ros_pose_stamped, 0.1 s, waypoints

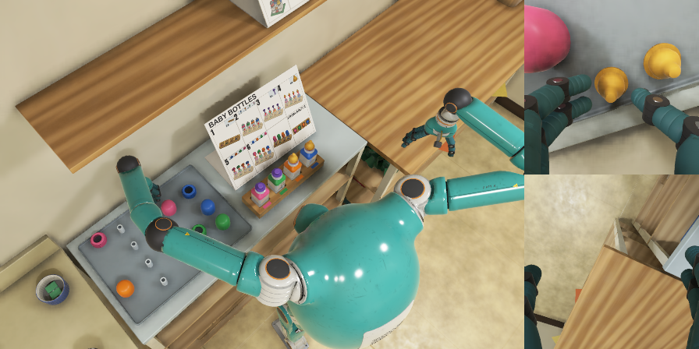R 151 -429 281, 0 0 -100, 75 66 0, 126, tips 0 -75 146, 12 74 147, -12 74 147. L 574 422 41, -1 -2 -100, 23 97 -2, 36, tips 0 27 146, 12 -26 146, -12 -26 147. Base. Camera -221 445 1453, 41 -27 -87, -52 -85 2
right_pose: {position: {x: 0.1508, y: -0.4293, z: 0.2813}, orientation: {x: 0.412, y: 0.911, z: -0.001, w: 0.002}}
right_gripper: {position: 0.1261}
right_thumb: {thumb_x: 0.0000, thumb_y: -0.0749, thumb_z: 0.1456}
right_index: {index_x: 0.0115, index_y: 0.0736, index_z: 0.1467}
right_middle: {middle_x: -0.0115, middle_y: 0.0736, middle_z: 0.1467}
left_pose: {position: {x: 0.5743, y: 0.4216, z: 0.0414}, orientation: {x: -0.118, y: -0.993, z: 0.009, w: 0.005}}
left_gripper: {position: 0.0357}
left_thumb: {thumb_x: 0.0000, thumb_y: 0.0267, thumb_z: 0.1458}
left_index: {index_x: 0.0115, index_y: -0.0261, index_z: 0.1464}
left_middle: {middle_x: -0.0115, middle_y: -0.0259, middle_z: 0.1468}
base: {forward: 0.0000, left: 0.0000, turn_left: 0.000}

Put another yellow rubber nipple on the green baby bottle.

right_pose: {position: {x: 0.1513, y: -0.4289, z: 0.2812}, orientation: {x: 0.412, y: 0.911, z: -0.001, w: 0.003}}
left_pose: {position: {x: 0.5744, y: 0.4216, z: 0.0274}, orientation: {x: -0.118, y: -0.993, z: 0.008, w: 0.004}}
left_gripper: {position: 0.0347}
left_thumb: {thumb_x: 0.0000, thumb_y: 0.0259, thumb_z: 0.1457}
left_index: {index_x: 0.0115, index_y: -0.0262, index_z: 0.1464}
left_middle: {middle_x: -0.0115, middle_y: -0.0256, middle_z: 0.1468}
base: {forward: -0.0007, left: -0.0005, turn_left: 0.000}
